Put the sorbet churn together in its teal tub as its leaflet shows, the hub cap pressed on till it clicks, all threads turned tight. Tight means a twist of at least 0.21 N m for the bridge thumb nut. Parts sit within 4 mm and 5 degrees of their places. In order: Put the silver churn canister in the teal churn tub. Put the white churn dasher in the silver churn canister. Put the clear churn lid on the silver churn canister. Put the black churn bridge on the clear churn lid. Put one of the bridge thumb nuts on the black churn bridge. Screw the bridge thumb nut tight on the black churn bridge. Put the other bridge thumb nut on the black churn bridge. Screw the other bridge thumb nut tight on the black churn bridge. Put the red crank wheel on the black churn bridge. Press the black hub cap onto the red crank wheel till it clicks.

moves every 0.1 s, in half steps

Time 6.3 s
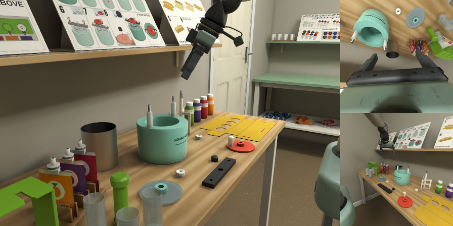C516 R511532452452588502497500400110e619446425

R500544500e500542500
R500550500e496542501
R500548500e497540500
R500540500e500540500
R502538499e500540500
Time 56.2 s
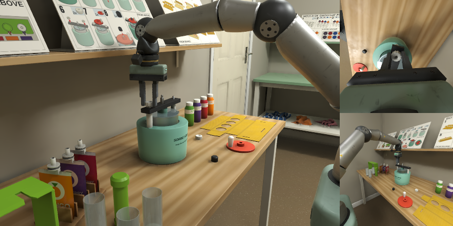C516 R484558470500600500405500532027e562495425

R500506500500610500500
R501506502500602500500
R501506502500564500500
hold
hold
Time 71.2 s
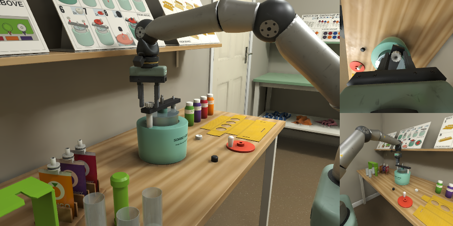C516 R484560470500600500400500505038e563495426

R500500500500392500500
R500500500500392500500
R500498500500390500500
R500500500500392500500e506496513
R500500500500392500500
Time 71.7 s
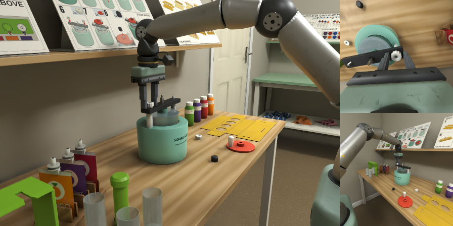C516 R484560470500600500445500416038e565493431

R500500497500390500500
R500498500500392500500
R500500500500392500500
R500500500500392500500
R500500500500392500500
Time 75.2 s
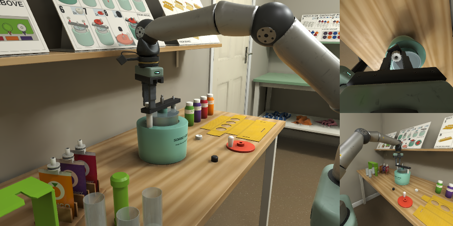C516 R484560470500600500448500585029e560497421

R500500500500454500510
R500500500502408499509
R500500500500392500500
R500500500500390500500
R501500502500392500500e507492515
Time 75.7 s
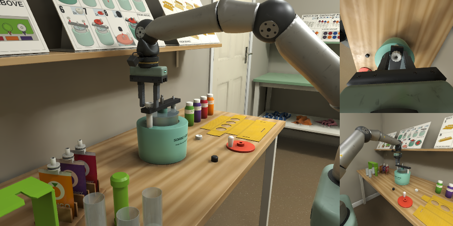C516 R484560470500600500403500525038e562495426

R500500500500392500500
R499500498500392500500
R500498500500392500500
R500498500500392500500
R500500500500392500500
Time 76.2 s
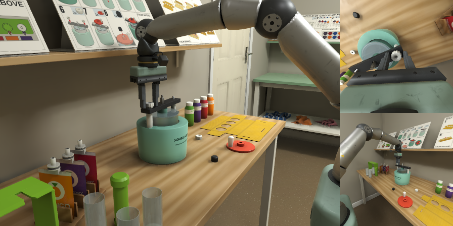C516 R484559470500600500429500430038e565493431

R500500500500390500500
R500500500500390500500
R500500500500392500500e506498513
R500500500500392500500
R500500500500392500500
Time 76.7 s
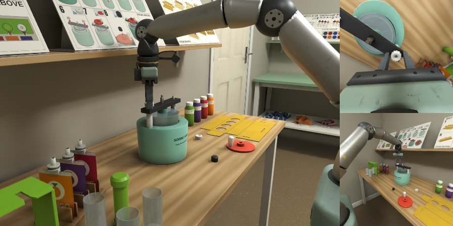C516 R483560470500600500525500403038e567492436

R501500502500392500500
R500500500500392500500
R500500500500392500500
R500500500500392500500
R500500500500398500500
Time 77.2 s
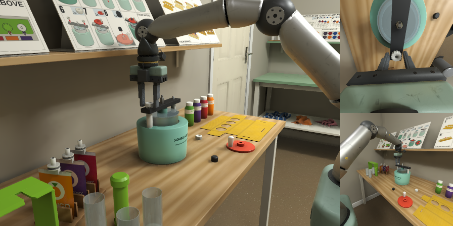C516 R484559470500600500596500473038e569491442

R500500500500438500500
R500500500500488500480
R500500500501544502500
R500500500501588502500e495498478
R500500500500606500500
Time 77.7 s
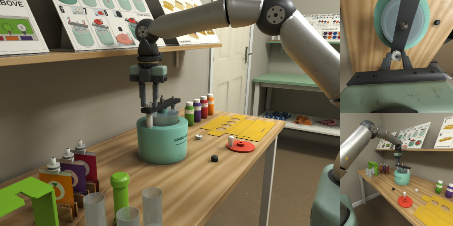C516 R484559470500600500594500466029e569491441

R500500500500608500500
R500500500500608500500
R500500500500608500500
R500500500500608500500
R500500500500608500500
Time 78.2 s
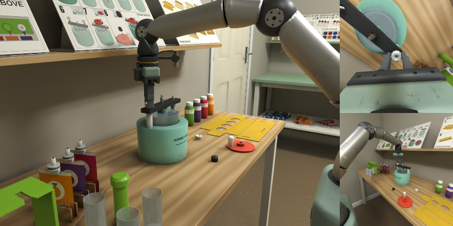C516 R484559470500600500519500402029e567492436

R500500500500610500500e489504475
R500500500500610500500
R500500500500608500500
R500500500500608500500
R500500500500608500500
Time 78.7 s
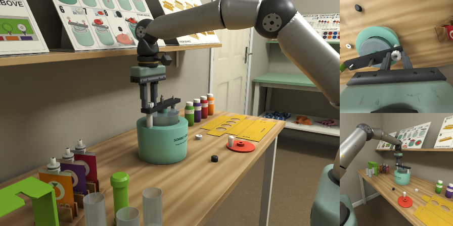C516 R484559470500600500424500434029e564493430

R500500500500608500500
R500500500500608500500
R500500500500610500500e489512475
R500500500500610500500
R500500500500608500500
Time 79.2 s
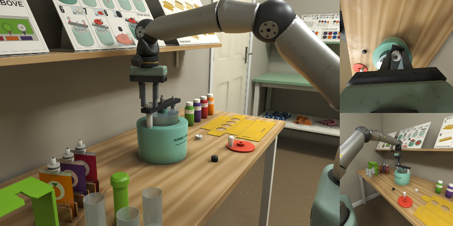C516 R484559470500600500405500532029e562496425

R500500500500608500500
R500500500500602500500
R500500500500562500500
R500500500500520500500
hold
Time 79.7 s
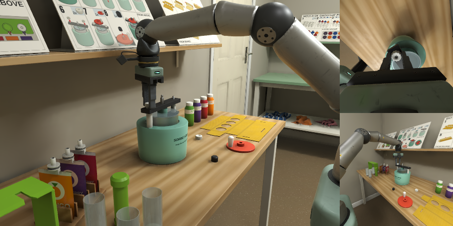C516 R484560470500600500448500585029e560497422

hold
R500500500500454500510
R500500500500408500509
R500500500500392500500
R499500498500392500500e508492512
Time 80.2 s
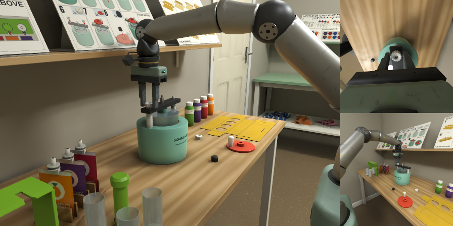C516 R484560470500600500411500545038e562496425

R500500500500392500500
R500500500500392500500
R501500502500392500500
R500500500500390500500
R500500500500392500500
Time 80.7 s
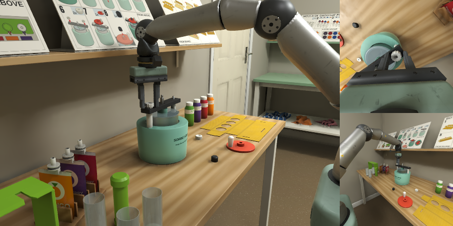C516 R484560470500600500416500445038e564493430

R500500500500392500500
R500500500500392500500
R500500500500392500500
R500498500500392500500e506498513
R500498500500392500500
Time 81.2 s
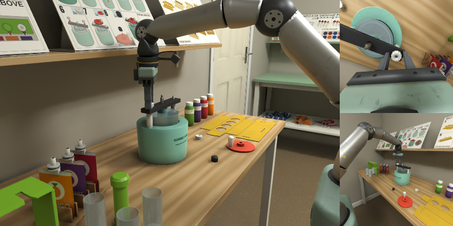C516 R484560470500600500494500400038e566492435

R500500500500392500500
R501500502500400500500
R500502500500438500500
R499502498500484500480
R500500500500536500500
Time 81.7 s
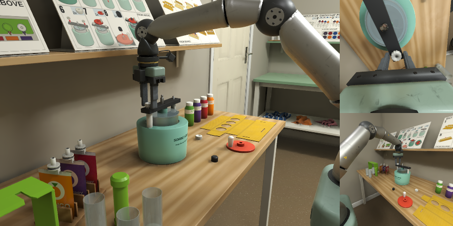C516 R484560470500600500566500425038e568492438

R500500500500574500500
R500500500500590500500
R500500500500592500500
R500500500500590500500
R500500500500590500500e492504478
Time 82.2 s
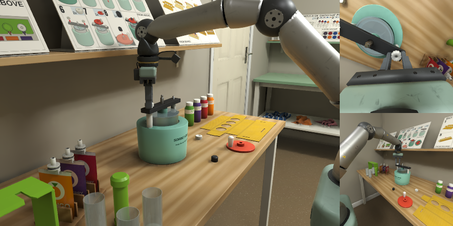C516 R484559470500600500492500400028e566492435

R500500500500592500500
R500500500500592500500
R500500500500590500500
R500500500500584500500
R500500500500552500500
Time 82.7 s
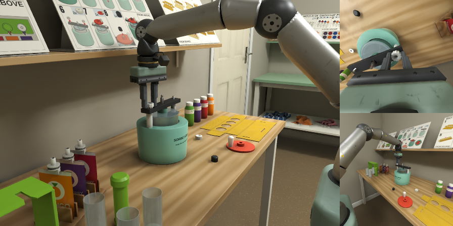C516 R484560470500600500420500440028e564493430

R500500500500518500500
hold
hold
R500500500500548500500
R500500500500594500500
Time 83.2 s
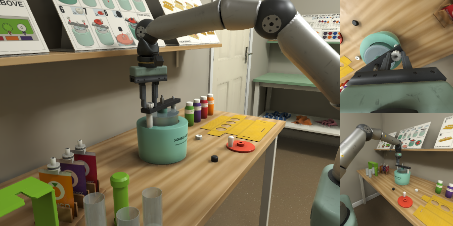C516 R484560470500600500409500459028e564494429

R500500500500608500500
R500500500500604500500e488512476
R500500500500566500500
hold
R500502500
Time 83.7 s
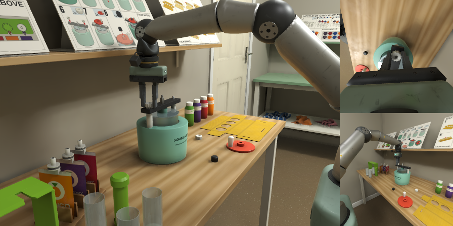C516 R484559470500600500404500527028e562496425

hold
R500502500500500500515
hold
hold
hold
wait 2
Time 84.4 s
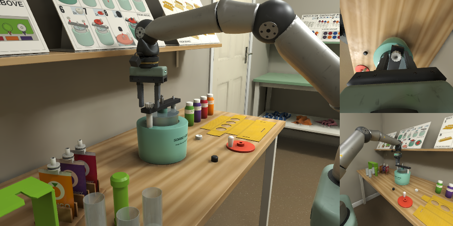C516 R484560470500600500404500527043e562496425

R500498500500500500476
hold
R500500500
hold
R500500500500514500500
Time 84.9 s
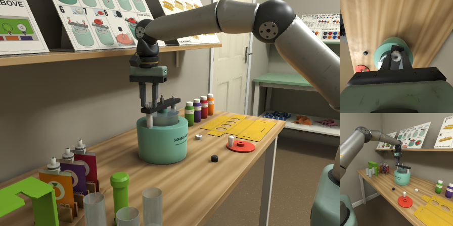C516 R484560470500600500404500529028e562496425

R500500500500540500500
R500500500500544500500
hold
R501500502500508500500
hold
hold
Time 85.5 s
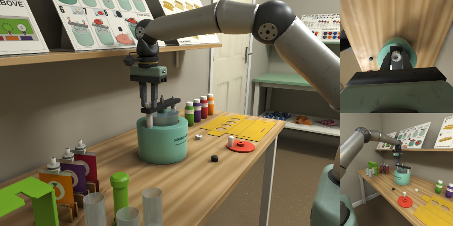C516 R484560470500600500413500548028e561496424

R500500500500502500514
hold
hold
R500500500500502500500
hold
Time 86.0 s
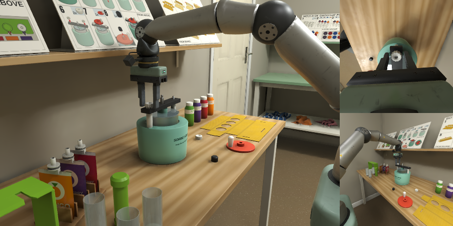C516 R484560470500600500413500549042e561496424

hold
R503476500500496500500
R506452500500492500500
R521448506500484500500
R539460511500474500506
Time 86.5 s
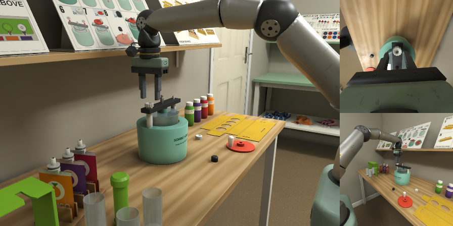C516 R486552471500600500410500544042e564494425

R565476520500460500500
R583492529500450500500
R589508536500444500500
R589520545500438500500
R583532550499434498500
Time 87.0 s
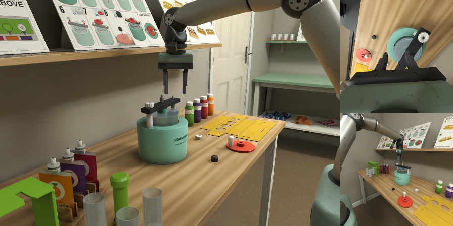C516 R507551480499600500400499496048e580480427

R577540558500432497500
R566546564502430499500
R559550568500428500500
R547554573500428500500
R536558575500430500500e485518544
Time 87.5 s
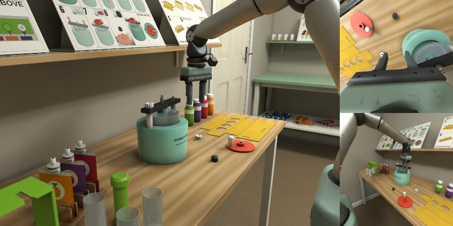C516 R525564498500600500424500435048e586478437

R523562578500432500500
R515566579500434500500
R511568577503438500500
R506572571503442500500
R507570560500450500500
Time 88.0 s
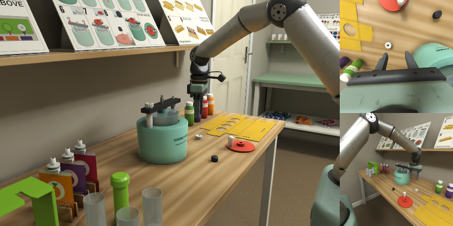C516 R529583519500600500476500403048e579487453

R511564546500462500500
R511544528501476502500
R506526513501486502500
R504510505
hold
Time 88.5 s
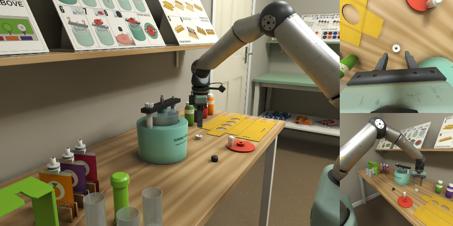C516 R531594526500600500497500400048e577493461

hold
hold
hold
R500522500
R500544500
R500554500
